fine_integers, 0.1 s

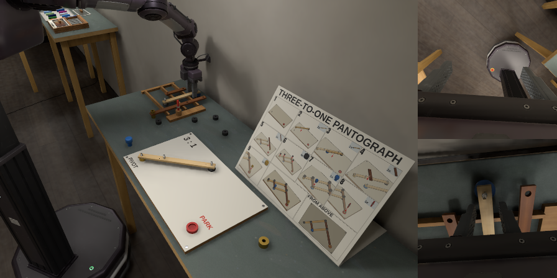R 533 -431 26, 0 0 -100, -58 -81 0, 36. L 429 292 355, 0 0 -100, 0 -100 0, 110. Base. Camera -608 -983 704, 74 31 -60, 38 -93 -1
53253,-43074,2637,29885,-9610,-33,3603,42945,29169,35494,-31416,0,31,11000,0,0,0

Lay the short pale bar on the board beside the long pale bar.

53321,-43076,2574,29894,-9608,-7,3,42944,29162,35499,-31417,-1,26,11000,-19,-2,-4
